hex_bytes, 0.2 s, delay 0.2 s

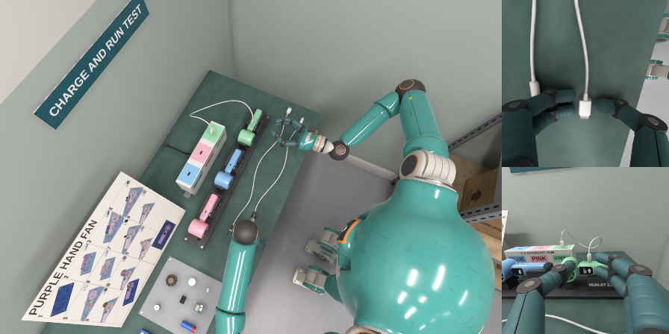R 102 881 476, -93 0 38, 38 0 93, 27, tips 0 -23 145, 12 22 146, -12 21 146. L -9 1013 94, 0 100 1, 91 0 -42, 25, tips 0 22 129, 12 -20 130, -12 -21 130. Base. Camera 1012, 1 94 35, 100 -1 0

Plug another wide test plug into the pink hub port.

800800800800800800C8A800800800800800800800800800800800800800800800E2A8008087FE80081A80080082A7FF800800800
